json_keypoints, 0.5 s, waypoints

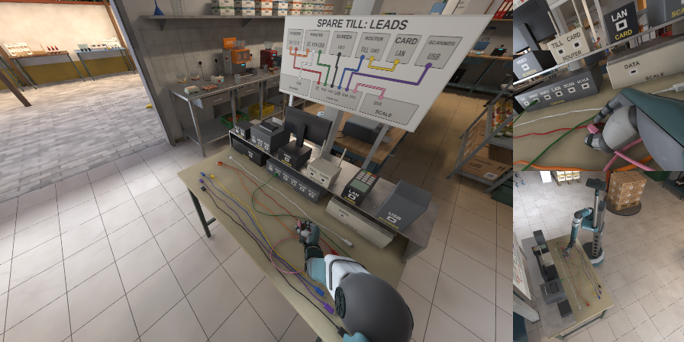R 165 688 21, -42 77 -48, 87 49 1, 14, tips 15 26 124, 15 67 125, 6 44 74. Base. Head 89 42. Camera -58 257 766, 2 74 -67, 100 -2 0
{"arm": {"points": [215.5, 596.0, 78.4, 149.6, 680.1, 21.1, 179.7, 696.8, 21.4], "thumb": [14.9, 26.2, 124.4], "index": [15.3, 67.5, 125.2], "middle": [6.4, 43.7, 73.9]}, "base": [0.0, 0.0, 0.000], "head": [1.548, 0.734]}

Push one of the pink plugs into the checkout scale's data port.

{"arm": {"points": [213.7, 599.3, 70.8, 147.7, 683.5, 14.0, 177.2, 700.0, 14.1], "thumb": [14.9, 29.2, 124.5], "index": [15.3, 65.8, 125.2], "middle": [6.3, 43.7, 73.3]}}
